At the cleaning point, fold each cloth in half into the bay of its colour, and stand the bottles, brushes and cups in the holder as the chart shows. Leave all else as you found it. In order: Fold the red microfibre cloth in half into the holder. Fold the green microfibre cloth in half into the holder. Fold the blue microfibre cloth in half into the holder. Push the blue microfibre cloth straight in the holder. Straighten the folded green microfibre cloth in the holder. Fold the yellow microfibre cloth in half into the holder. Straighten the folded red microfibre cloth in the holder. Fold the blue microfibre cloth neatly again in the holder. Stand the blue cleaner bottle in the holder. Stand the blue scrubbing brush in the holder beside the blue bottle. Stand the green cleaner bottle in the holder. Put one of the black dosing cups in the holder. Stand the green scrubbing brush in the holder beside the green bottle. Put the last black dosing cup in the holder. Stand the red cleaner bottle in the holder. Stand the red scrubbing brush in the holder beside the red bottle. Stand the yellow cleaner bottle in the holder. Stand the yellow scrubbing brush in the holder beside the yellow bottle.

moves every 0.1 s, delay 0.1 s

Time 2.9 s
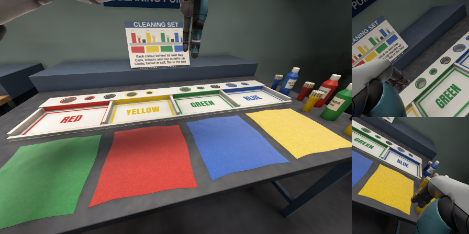C535 R635527281499600500500500600119t521486652i530630654m506630655e666547175 L511511366500600500500500400119t522514652i530370654m506370654e405493312 E500535

hold
E490500
E466502
E432503
E397505
E373506
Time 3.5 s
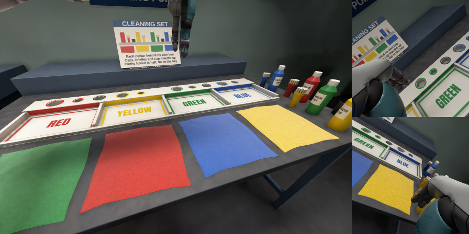C535 R630527294499600500490500600119t521486652i530630654m506630655e670547192 L497511367500600500510500401119t522514652i530370654m506370654e397493303 E494535

E364506
E374506
E399505
E436503
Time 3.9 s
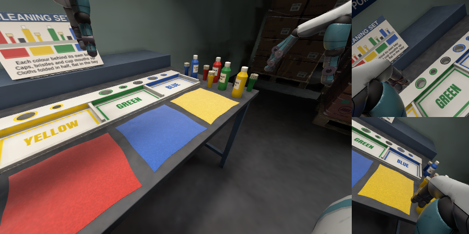C536 R580526352499600499442500581119t521486652i530630654m506630655e665547283 L429510349500600500558500419119t522514652i530370654m506370654e374493243 E464537

hold
hold
hold
hold
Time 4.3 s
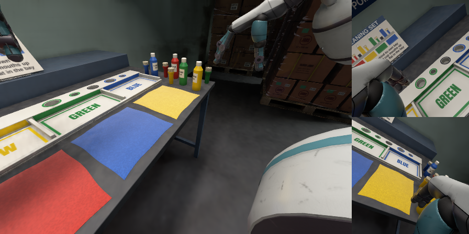C537 R551526367500600499426500567119t521486652i530630654m506630655e650547319 L404510331500600500575500433119t522514652i530370654m506370654e374492216 E451537

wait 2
E502500
E514501
E536501
E567502
E599503
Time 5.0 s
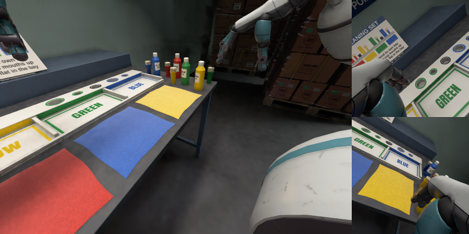C537 R556526365500600499428500570119t521486652i530630654m506630655e653546313 L409510335500600500572500431119t522514652i530370654m506370654e374492221 E454537

E627504
E650505
E665505
E673505
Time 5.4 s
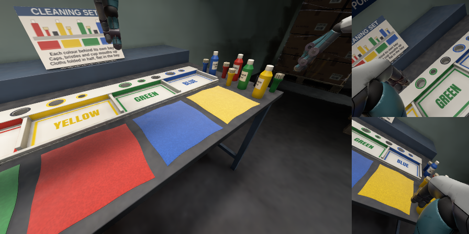C538 R610526325499600500466500594119t521486652i530630654m506630655e674546237 L463510363500600500534500406119t522514652i530370654m506370654e382492276 E480538

E671505
E661505
E642505
E617504
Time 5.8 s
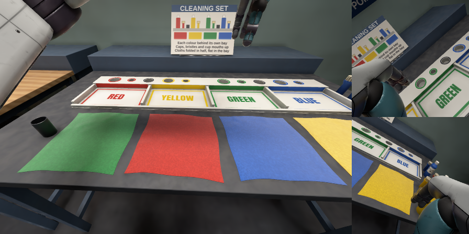C539 R645525231499600500535500594119t521486652i530630654m506630655e637546122 L557509354500600500466500406119t522514652i530370654m506370654e439492340 E520539

E586503
E552501
hold
hold
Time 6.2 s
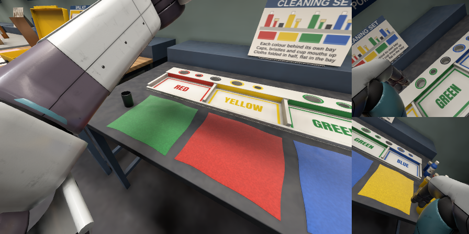C540 R634525174499600500568500573119t521486652i530630654m506630655e584546076 L601509321500600500432500427119t522514652i530370654m506370654e486491354 E542540

hold
hold
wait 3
R500496500 L500496499e504505501
R499490499e507500505 L499489499e508509500
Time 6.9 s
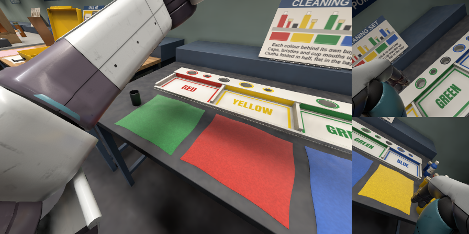C540 R630525166499600500572500569119t521486652i530630654m506630655e575546072 L606509315500600500428500431119t522514652i530370654m506370654e494491354 E546540

R499484499e511498507 L499482499e510506499
R499479499e512494507 L499479500e509502497
R500472500500500500500e509482505 L500472499501500500500e508494495
R499469499e510479506 L499470499e509492494
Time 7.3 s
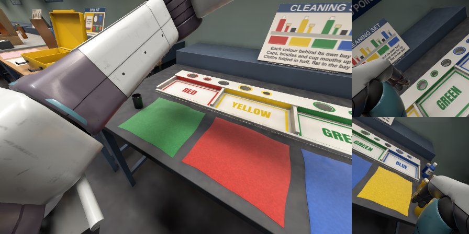C540 R632526168499600501572500569119t521486652i530630654m506630655e580550075 L607509316500600500428500431119t522514652i530370654m506370654e498500355 E546540

R500471500e508479505 L499471500e507490493
R500474500e506479503 L500474501e505488494
R500476501500500500500e504480502 L501477500500500500500e504488494
R500476500e503480502 L501477500e504488494
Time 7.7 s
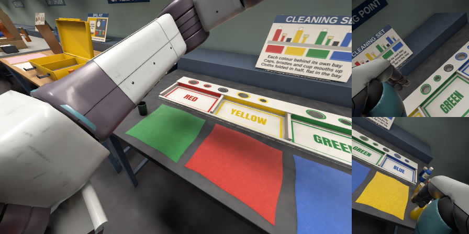C540 R634526170499600501572500569119t521486652i530630654m506630655e586553080 L609508319500600500428501431119t522514652i530370654m506370654e504507355 E546540

R501477500e502480501 L500477500e503487495
R500477500e503479502 L500477500e503486495
R500477500e503479502 L500477500e504486494
R500476500e504479503 L501477501e505487494
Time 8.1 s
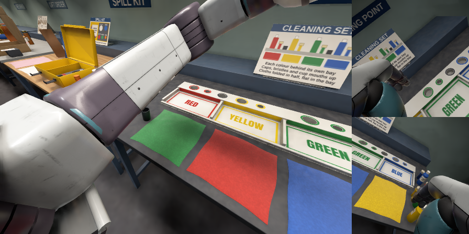C540 R637527172499600501572500569119t521486652i530630654m506630655e590555082 L612509321501600500428501431119t522514652i530370654m506370654e508512355 E546540

R501477500e504480503 L501478500e505488494
R501477501e504480503 L501478500e505488494
R500477500e504480503 L500479500e506490494
R500479500e504482504 L500479501e506491494
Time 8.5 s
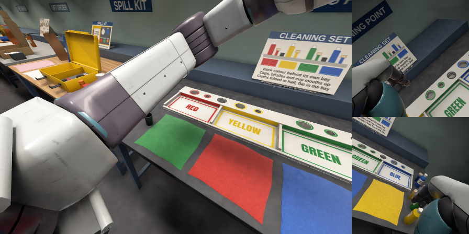C540 R639527174499600501572500569119t521486652i530630654m506630655e593557085 L614510323501600500428500431119t522514652i530370654m506370654e511517354 E546540

R500482500e504485504 L500483501e506494494
R501486501e503488504 L501486501e507497494
R501492501e503493504 L501493500500500501500e508504494
Re503499504 L501498500e507507494
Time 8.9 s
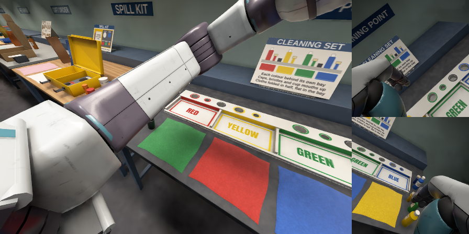C540 R640528176499600501572500569119t521486652i530630654m506630655e596559088 L615511324501600500428500431119t522514652i530370654m506370654e515523354 E546540

hold
L500500500500500500500
R499499500499500500500
hold
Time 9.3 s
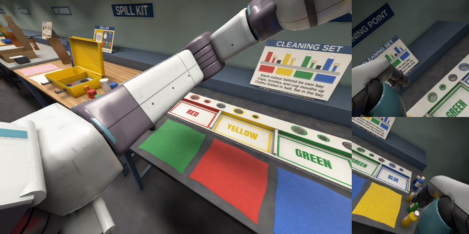C540 R641529176499600501572500569119t521486652i530630654m506630655e597561089 L616513325500600500428500431119t522514652i530370654m506370654e517527353 E546540

hold
B498503505
B495510514
L499499501 B490518526
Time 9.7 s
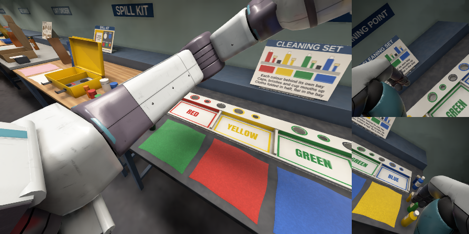C540 R640529176499600500572500569119t521486652i530630654m506630655e597560089 L616513325500600500428500431119t522514652i530370654m506370654e517527353 E546540

B486526536
B483531544
B481533548
B481532548
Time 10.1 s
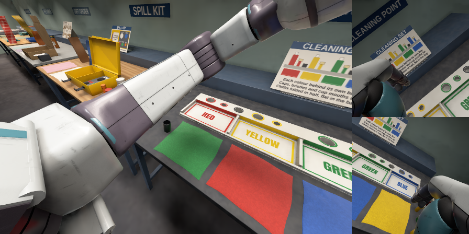C540 R640529176499600500572500569119t521486652i530630654m506630655e597560092 L616513325500600500428500431119t522514652i530370654m506370654e513527354 E546540

B483529543
B486525535
B490518525
B495509514
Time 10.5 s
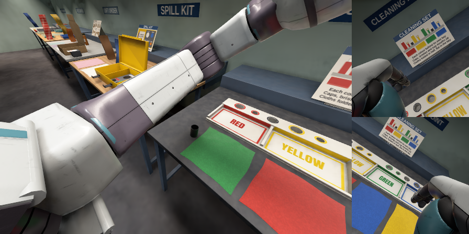C540 R640528176500600500572500569119t521486652i530630654m506630655e598560089 L616512325500600500428500431119t522514652i530370654m506370654e518527352 E546540

hold
hold
hold
hold
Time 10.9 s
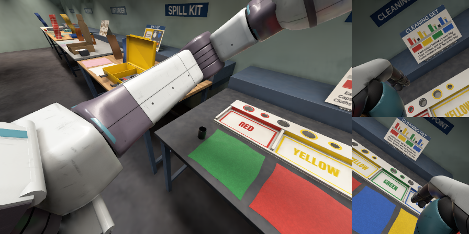C540 R640529176500600500572500569119t521486652i530630654m506630655e597560089 L616513325500600500428500431119t522514652i530370654m506370654e517527353 E546540

hold
hold
hold
hold
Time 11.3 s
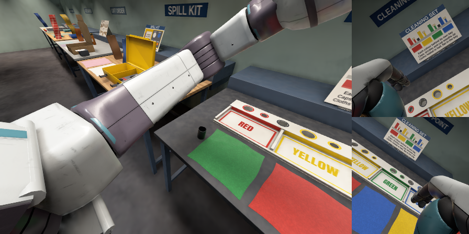C540 R640528176500600500572500569119t521486652i530630654m506630655e598560089 L616512325500600500428500431119t522514652i530370654m506370654e518527352 E546540

hold
hold
E496501
E477503
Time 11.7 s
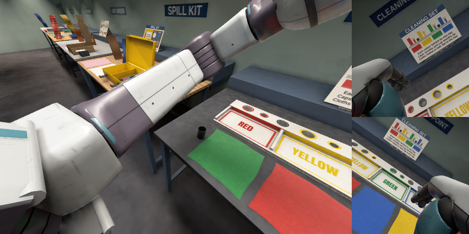C540 R640529176499600500572500569119t521486652i530630654m506630655e597560089 L616513325500600500428500431119t522514652i530370654m506370654e517527353 E546540

E446507
E410511
E382515
E368517
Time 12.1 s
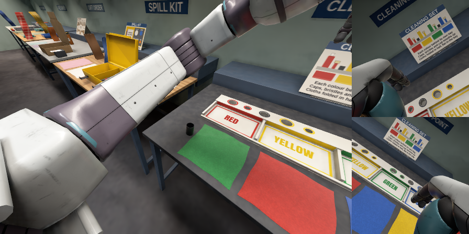C541 R647528200499600500560500580119t521486652i530630654m506630655e618560107 L599512343500600500440500420119t522514652i530370654m506370654e498526354 E537541

E373516
E396513
E432508
hold
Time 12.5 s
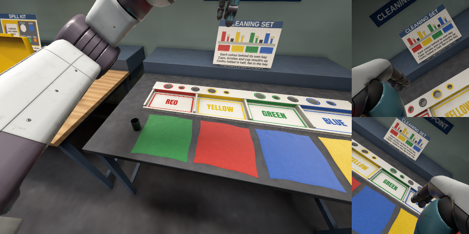C545 R643527278500600500513500599119t521486652i530630654m506630655e663558183 L531511379500600500487500401119t522514652i530370654m506370654e437525339 E507545

hold
hold
hold
hold
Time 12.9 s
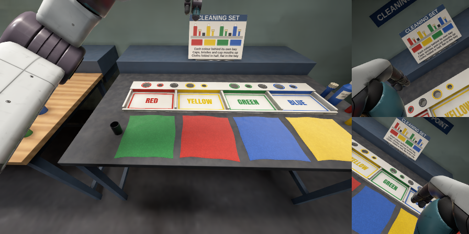C545 R636527296500600500501500600119t521486652i530630654m506630655e668558204 L512511382500600500499500400119t522514652i530370654m506370654e424525331 E500546

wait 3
R499501501
R499502502
R498503504
R497504505500501501500e500503503
R496505507e500504505
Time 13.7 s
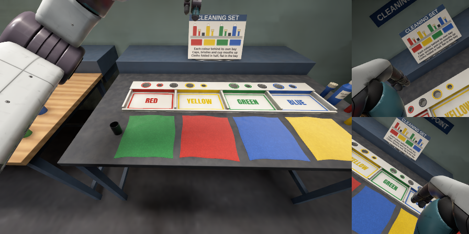C545 R635527297500600500501500600119t521486652i530630654m506630655e668558205 L512511382500600500499500400119t522514652i530370654m506370654e424525331 E500546

R495506508500501501500e499503508
R494507510499501501500e500502507
R493509510e499503508
R492510511500501501500e499504507
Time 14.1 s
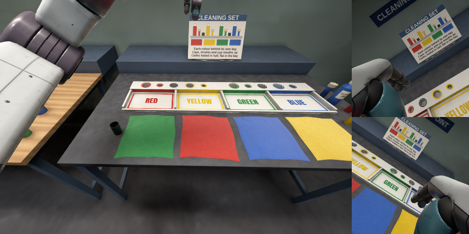C545 R633530300498600499502501600119t521486652i530630654m506630655e668559207 L512510382500600500499500400119t522514652i530370654m506370654e424525331 E500546

R491510513500501501500e500504506
R490511514500501502500e499504509
R489511514499501502500e500504509
R488512515e499504511
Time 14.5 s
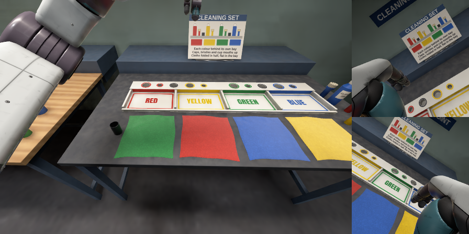C545 R630534305497600498503502600119t521486652i530630654m506630655e668560210 L512511382500600500499500400119t522514652i530370654m506370654e424525331 E500546

R487513516500501501500e499504511
R485513517500501501500e499505512
R484514516500501501500e498504513
R483514517500501501500e498504514
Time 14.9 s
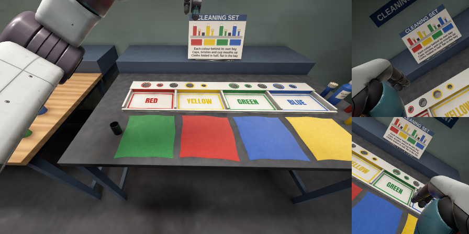C545 R624539311495600497505503600119t521486652i530630654m506630655e667561215 L512510382500600500499500400119t522514652i530370654m506370654e424525331 E500546

R482514517500501501500e498504515
R480515517500501501500e498504516
R479515517500501501500e498504516
R479515517e498503515
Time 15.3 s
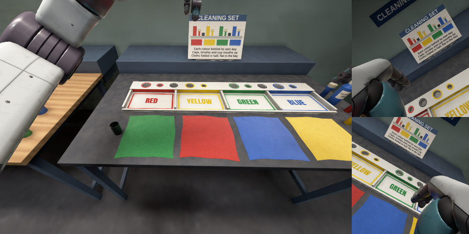C545 R617545318494600496506504600119t521486652i530630654m506630655e667562221 L512511382500600500499500400119t522514652i530370654m506370654e424525331 E500546

R478514517501501501500e498502514
R477515516e498502514
R477515515e497502516
R477515514500500500500e497502517
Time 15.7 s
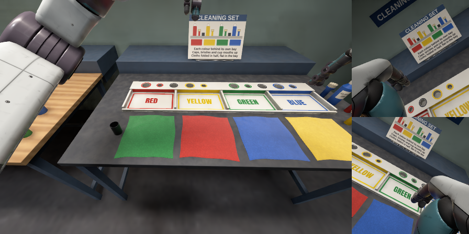C545 R608551325493600496507504600119t521486652i530630654m506630655e667562226 L512511382500600500499500400119t522514652i530370654m506370654e424525331 E500546

R476514514e497501518
R476514513e497500517
R476514512501500500500e497500516
R477514511e497498514
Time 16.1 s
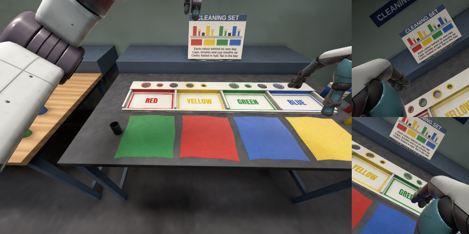C545 R599557330493600496507505600119t521486652i530630654m506630655e666561233 L512511382500600500499500400119t522514652i530370654m506370654e424525331 E500546

R477514510501501500500e498496513
R478514509e498494512
R478513508501500499500e499494512
R479513507e499493511
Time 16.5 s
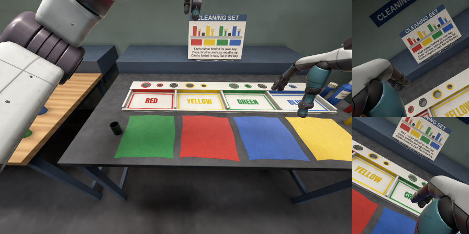C545 R589562335494600496508504600119t521486652i530630654m506630655e665560239 L512511382500600500499500400119t522514652i530370654m506370654e424525331 E500546

R480513506e499492510
R482512506501500500500e499492509
R483512505502500499500e500492507
R484512503e499492507
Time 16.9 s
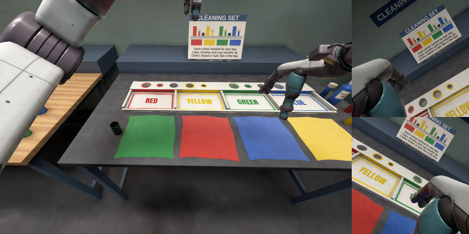C545 R581568337496600497508503600119t521486652i530630654m506630655e664557245 L512511382500600500499500400119t522514652i530370654m506370654e424525331 E500546

R485511502e499491507
R486510502501500499500e500492507
R488510502e499492507
R489509502e499492506
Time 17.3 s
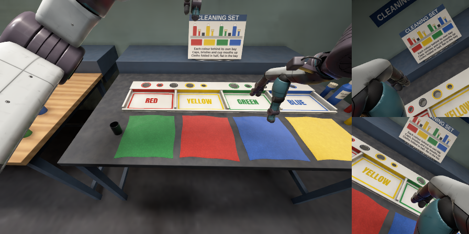C545 R575572339497600498508502600119t521486652i530630654m506630655e663554248 L512511382500600500499500400119t522514652i530370654m506370654e424525331 E500546

R490509501e499492505
R491508500501499499500e499493505
R492508500e499493504
R493507500e498494504
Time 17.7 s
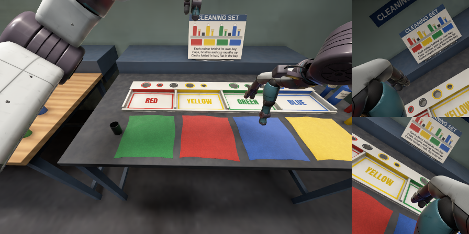C545 R571576339499600499508501600119t521486652i530630654m506630655e663551250 L512510382500600500499500400119t522514652i530370654m506370654e424525331 E500546

R494506500500500500500e499494503
R495506500e499495503
R496504500e500496502
R496504500501500500500e499497502
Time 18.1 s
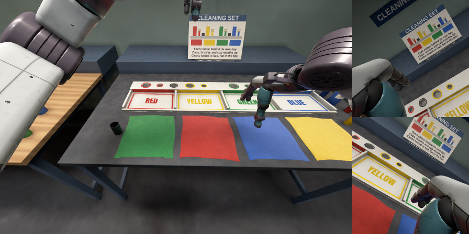C545 R569579339499600499508501600119t521486652i530630654m506630655e663549252 L512511382500600500499500400119t522514652i530370654m506370654e424525331 E500546

R497503500e500497501
Re499498501
R500501500
hold
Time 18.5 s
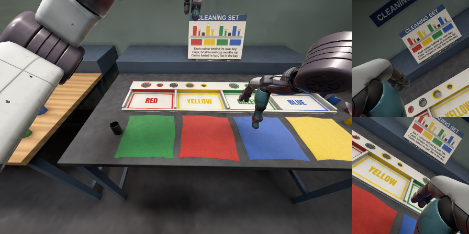C545 R567580339500600500508500600119t521486652i530630654m506630655e663548252 L512511382500600500499500400119t522514652i530370654m506370654e424525331 E500546

hold
hold
R499502500t500501500i500499500m500499500 L500509496t500499500i500501500m500501500e491499498
R498504500500500499500t500504501i500496501m500496500 L500519492t500496501i500504501m500504500e482498496
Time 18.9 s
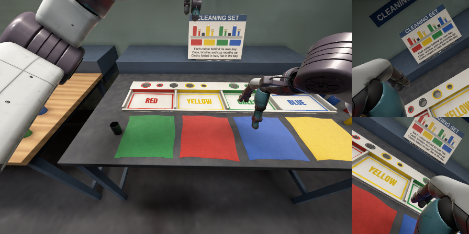C545 R567580339499600500508500600119t521486652i530630654m506630655e663548252 L512511382500600500499500400119t522514652i530370654m506370654e424525331 E500546

R498507500i500495501m500495500 L500531487500501500500i500505501m500505500e471496493
R497509500t500505501i500495501m500495500 L500538484t500493502i500504501m500501500e465490490
R497510500t500505501i500496500m500495500 L500543481t500483503i500510502m500503501e463486488
R497510499t500508502i500497501m500499500 L500544480500501499500t500496500i500503500m500503500e468486488
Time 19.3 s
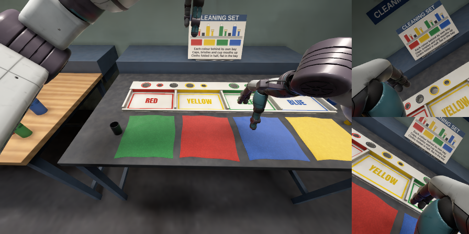C545 R567583339500600500508500600114t522490653i530624655m506626654e662549253 L512522378500600500499500400114t522509653i530375655m506374654e414523329 E500546

R498510499t500501500i500500499m500499500 L500545480t500499499i500503499m500505500e474499491
R498509501t500503500i500497500m500497500 L500543481499502499500t500503499i500500499m500504500e483511495
R497510500t500501499m500495500 L500545481t500498500i500503500m500505500
R497510501t500503499i500495500m500495500 L500545482499501500500t500496500i500505500m500505500
